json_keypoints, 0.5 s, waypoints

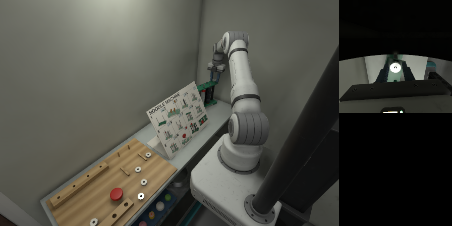R 488 -560 196, 1 0 -100, -100 -9 -1, 37. Base. Camera -39 514 793, 53 -58 -61, -75 -66 -3
{"arm": {"points": [486.9, -559.1, 315.7, 516.0, -556.9, 195.9, 459.4, -562.1, 195.5]}, "base": [0.0, 0.0, 0.000]}

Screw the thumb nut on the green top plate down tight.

{"arm": {"points": [487.9, -559.2, 316.1, 495.1, -552.8, 196.1, 480.7, -566.7, 196.2]}}
